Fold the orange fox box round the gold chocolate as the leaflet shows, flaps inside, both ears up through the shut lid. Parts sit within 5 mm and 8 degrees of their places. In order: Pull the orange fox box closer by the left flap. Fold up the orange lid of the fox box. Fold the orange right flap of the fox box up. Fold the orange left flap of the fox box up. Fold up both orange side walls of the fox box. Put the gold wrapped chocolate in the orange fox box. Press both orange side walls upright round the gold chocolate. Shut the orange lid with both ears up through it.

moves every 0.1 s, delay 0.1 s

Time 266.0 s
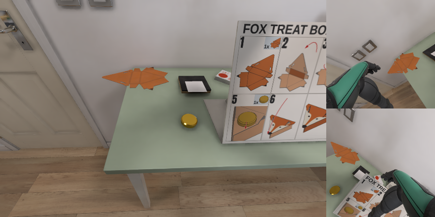C545 R560499317500600500492500600096t515488623i521606624m504606625r487607622l472604602e615504254 L452498331500600500507500400096t515512623i521394624m504394625r487393622l472396602e400495258

hold
B500501498
B499505494
B497511488
R498499499 B496517482
B495522477
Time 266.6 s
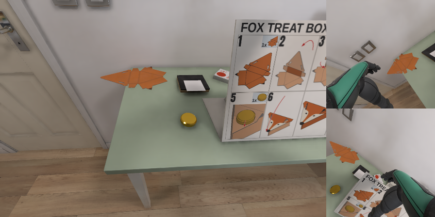C545 R560499317500600500492500600096t515488623i521606624m504606625r487607622l472604602e615504255 L452498331500600500507500400096t515512623i521394624m504394625r487393622l472396602e400495258

B494526471
B492531465
L500499499 B492536460
B491541455
B490545451
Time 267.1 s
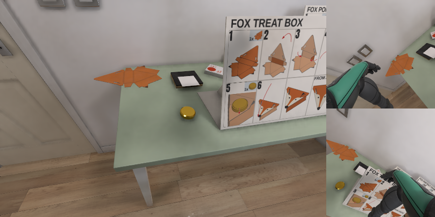C545 R560499317500600500492500600096t515488623i521606624m504606625r487607622l472604602e616504257 L452497331500600500507500400096t515512623i521394624m504394625r487393622l472396602e401495257

B490548447
B490552443
B489555439
B488557437
B488559435
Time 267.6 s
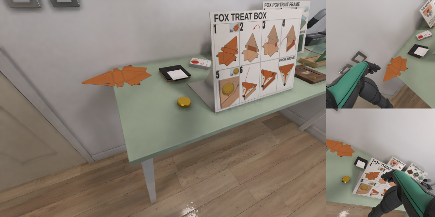C545 R560499317500600500492500600096t515488623i521606624m504606625r487607622l472604602e617504258 L452498331500600500507500400096t515512623i521394624m504394625r487393622l472396602e402495257

B488560434
B488561433
B488562432
B488562432
B488561433
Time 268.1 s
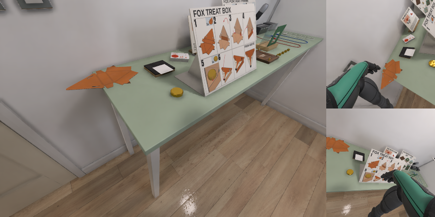C545 R560499317500600500492500600096t515488623i521606624m504606625r487607622l472604602e617504258 L452497331500600500507500400096t515512623i521394624m504394625r487393622l472396602e402495257

B488560434
B488558435
B488556438
B489554441
B490551444
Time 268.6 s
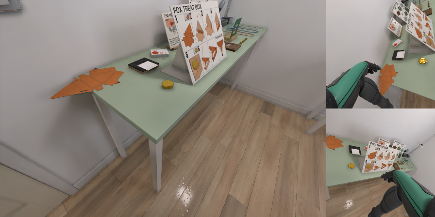C545 R560499317500600500492500600096t515488623i521606624m504606625r487607622l472604602e617504258 L452497331500600500507500400096t515512623i521394624m504394625r487393622l472396602e402495257

B490548447
B490544451
B491539456
B492535461
B493531466
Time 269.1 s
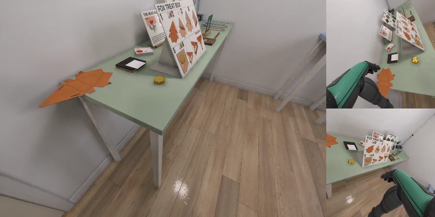C545 R560499317500600500492500600096t515488623i521606624m504606625r487607622l472604602e617504257 L452497331500600500507500400096t515512623i521394624m504394625r487393622l472396602e402495258

B494526472
B495520478
B496515484
B498509489
hold
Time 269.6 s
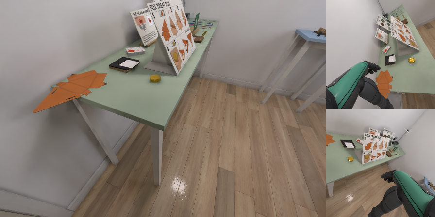C545 R560499317500600500492500600096t515488623i521606624m504606625r487607622l472604602e616504255 L452497331500600500507500400096t515512623i521394624m504394625r487393622l472396602e401495258

hold
hold
hold
hold
hold
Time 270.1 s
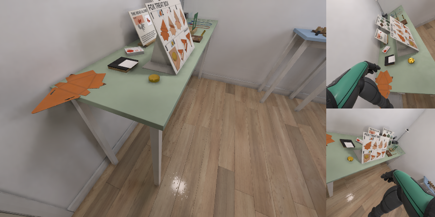C545 R560499317500600500492500600096t515488623i521606624m504606625r487607622l472604602e615504254 L452497331500600500507500400096t515512623i521394624m504394625r487393622l472396602e400495258

hold
hold
hold
Li498500500m500512501r500507501l500501500
Li496500500m500543488r500533498l502518507
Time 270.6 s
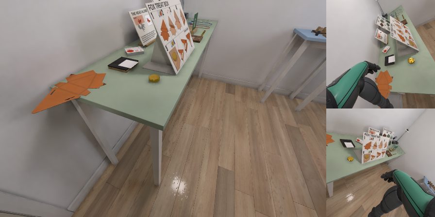C545 R560499317500600500492500600096t515488623i521606624m504606625r487607622l472604602e615504254 L452497331500600500507500400096t515512623i521394624m504394625r487393622l472396602e400495258

Li495500500m501558464r501561474l505549500
Lm502541455r502553453l507561474
Li498500500m501517468r500527452l504540454
Ll501513463
Lm501502493r501501493l500500482
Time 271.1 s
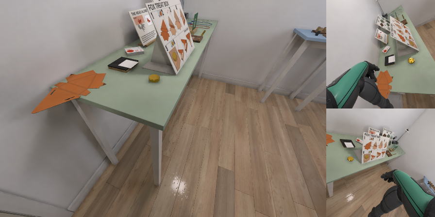C545 R560499317500600500492500600096t515488623i521606624m504606625r487607622l472604602e615504254 L452497331500600500507500400072t515512623i515395624m506456580r489460572l478462570e400495258

Lm501500495r501500498
L498506501500501500500t500495501i500505501r500500497l501500497
L493518505500504500500t500490502i500510502m500500499
L488528508500507500500t500488501i500512501
L487532509500507500500t500489499i500513494
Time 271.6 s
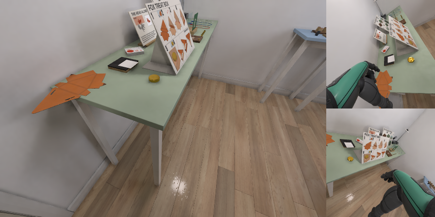C545 R560499317500600500492500600096t515488623i521606624m504606625r487607622l472604602e615504254 L450503333500600500503500400060t515505625i515403625m506456574r490460566l479461560e398497258

L487532508500507500500t500490494i500511490
L488531508500507500500t500489487i501511483
L488530508500507499500t501489484i501510488e487517494
L488531508500507499500t501491488i500504493e488515493
L488532509500507500500t500495494i500503499e490515495
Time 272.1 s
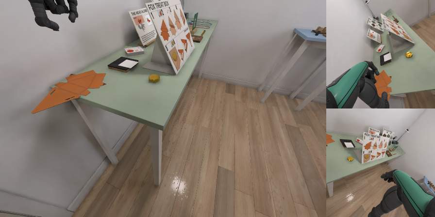C545 R560499317500600500492500600096t515488623i521606624m504606625r487607622l472604602e615504254 L444519338500600500490500401031t516486610i516423608m506456574r490460566l479461560e391508256

L488531509500508500500t500497498e491516496
L487531508500507500500i501504500l500500499e491516495
L488531508500507500500i500501500l500499500e492515495
L488531508500507500500l500499500e493514495
L488532508500507500500l500500501e494515496
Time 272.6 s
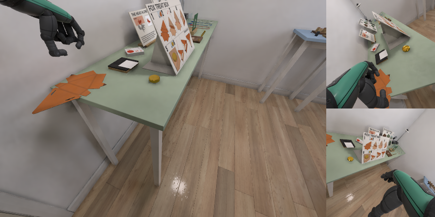C545 R560499317500600500492500600096t515488623i521606624m504606625r487607622l472604602e616504254 L438535342500600500477500403025t517481606i517426608m506456574r490460566l479461559e386516254

L488531509500507499500i500499500e495514497
L488531508500507499500e496513498
L488531508500507500500e496510496
L489532508501507500500e497512498
L490532507501507500500e498513500
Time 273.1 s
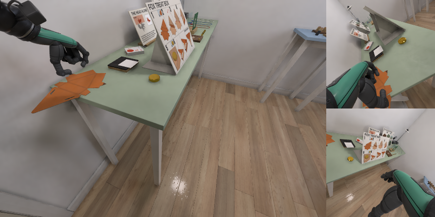C545 R560499317500600500492500600096t515488623i521606624m504606625r487607622l472604602e615504254 L431554348500600500463500407025t517481606i516425608m506456574r490460566l478461560e383523252

L491533506500507500500e499512501
L493533505500507500500e499510500
L495534503500507500500
L498527501500505499500
L499513500
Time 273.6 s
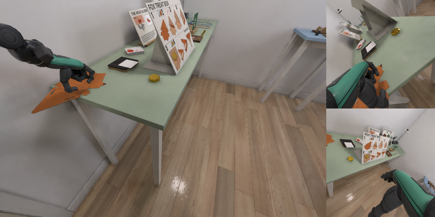C545 R560499317500600500492500600096t515488623i521606624m504606625r487607622l472604602e615504254 L427572350500600499451499413025t517481606i516425608m506456574r490460566l478461560e383529252

L500503499501501500500
hold
hold
hold
L500502500
L501504500
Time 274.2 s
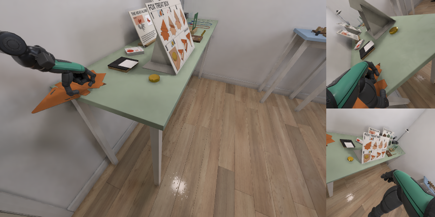C545 R560499317500600500492500600096t515488623i521606624m504606625r487607622l472604602e615504254 L427574350500600500450500413025t517481606i516425608m506456574r490460566l478461560e382530252

L501507500
L501508500
L500510500
L500509500
L500506499
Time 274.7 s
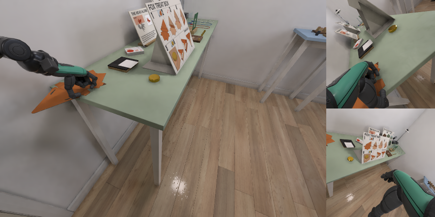C545 R560499317500600500492500600096t515488623i521606624m504606625r487607622l472604602e615504254 L427577351500600500450500413025t517481606i516425608m506456574r490460566l478461560e382532252

L500502499
hold
Lt500498500i500503500
Lt500495500i500505500
hold
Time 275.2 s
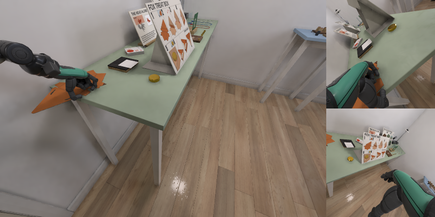C545 R560499317500600500492500600096t515488623i521606624m504606625r487607622l472604602e615504254 L427579351500600501450501413025t517481606i516425607m506456574r490460566l478461560e382532252

Li500505500
Li500505500
Lt501498500
Lt501497500i501504501
Lt501497500i501504501
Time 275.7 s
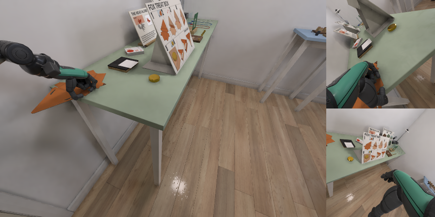C545 R560499317500600500492500600096t515488623i521606624m504606625r487607622l472604602e615504254 L427580351500600500450500413015t517475606i517433607m506457574r490460566l478461560e382532252

Lt500497500i500504500
Lt500500499i500501499l501500499
Lt500498498i500503498m500500499r500499499
Lt500495498i501505498m500500497r500500497l501500497
Lt500494498i501506498
L500498500m500500497r500500497l501500497
L500496500m500500497r500500497
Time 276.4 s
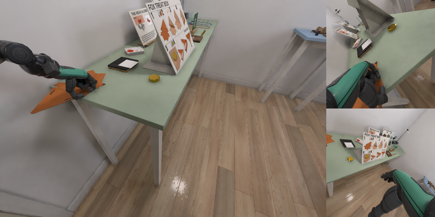C545 R560499317500600500492500600096t515488623i521606624m504606625r487607622l472604602e615504254 L427579351500600500450500413013t518473607i518435608m506456572r490460564l479461557e382532252

L504494496500503500500t500497498i501505498m500500497r500500497l500500498
L508494492500506500500t499499499i500503499m500500497r500500497l500500498
L511496489500509500500m500500497r500499498l500499498
L512499488500510500500m500499498
L513500487500511500500r500498500
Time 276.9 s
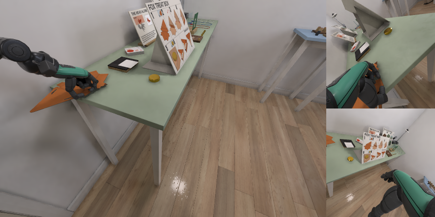C545 R560499317500600500492500600096t515488623i521606624m504606625r487607622l472604602e615504254 L430577348500600500443500418013t517473607i517434608m506456567r490460559l479460554e382532251

L514500486499513500500
L515499486499514500500
L517499486500514499500
L517500486500514499500e501498502
L517500487500515500500
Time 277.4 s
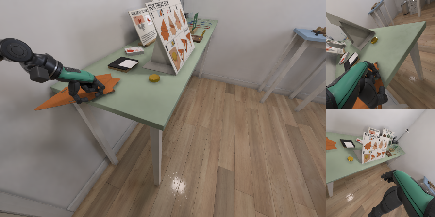C545 R560499317500600500492500600096t515488623i521606624m504606625r487607622l472604602e615504254 L437577341500600500427500432013t517473607i517434608m506456566r490459559l479460554e381533251

L518499487500516500500
L518499488499516500500
L519499489499516500500
L519500489500516499500
L519500490500516499500
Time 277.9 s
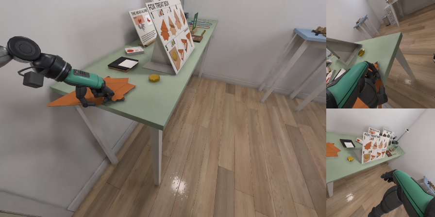C545 R560499317500600500492500600096t515488623i521606624m504606625r487607622l472604602e615504254 L448577334500600500409500458013t517473607i517434608m506456566r490459559l479460554e383533254

L519500491500516500500
L519500492500515500500
L520500493500515500500
L520499494499515500500
L519499495499514500500e512498515
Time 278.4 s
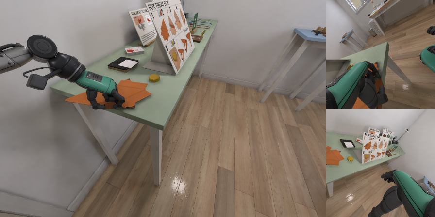C545 R560499317500600500492500600096t515488623i521606624m504606625r487607622l472604602e615504254 L458578329500600500401500486013t517473607i517434608m506455566r490459559l479460554e387534259

L518500496500513500500
L517500497500513500500
L516500497500512500500
L516499498500510500500
L514500498500509500500
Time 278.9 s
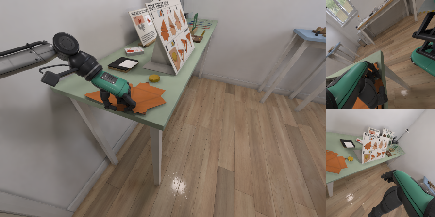C545 R560499317500600500492500600096t515488623i521606624m504606625r487607622l472604602e615504254 L467578327500600500400500509013t517473607i517434608m506455566r490459559l479460554e394535267

L512501499500508499500
L506502499
L502501499500501500500m500500501
Lt500500499i500501500
L500500500t500501500i500499500m500500499
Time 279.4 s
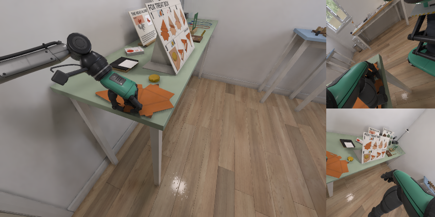C545 R560499317500600500492500600096t515488623i521606624m504606625r487607622l472604602e615504254 L473578326500600500402500522013t517473607i517434608m506455566r490459559l479460554e397536270

Lt500502500i500498500m500500499
Li500497500
Lt499507501i499492500m500501504r500500502l500500502
Li499492499m500500506r500501505
Lt499504500m500500506
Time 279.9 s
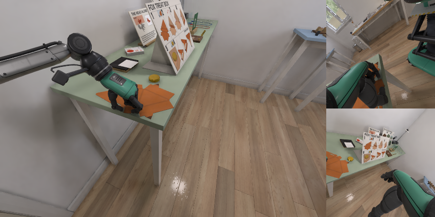C545 R560499317500600500492500600096t515488623i521606624m504606625r487607622l472604602e615504254 L473578326500600500402500522019t517477607i517430608m506456567r490459560l479460554e398536271

Lm500500504r500501503l500500502
Lm500501503r500500502
L500498500l500500502
L500494500m500500501l500500502
L500488500
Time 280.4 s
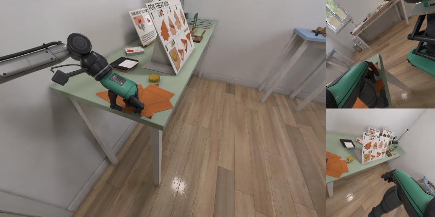C545 R560499317500600500492500600096t515488623i521606624m504606625r487607622l472604602e615504254 L473578326500600500402500522025t516481607i516425607m506457574r490460565l478460557e398536271

L500481500e501490501
L500477499l500501501
L500485499l501501501
L500495500
hold
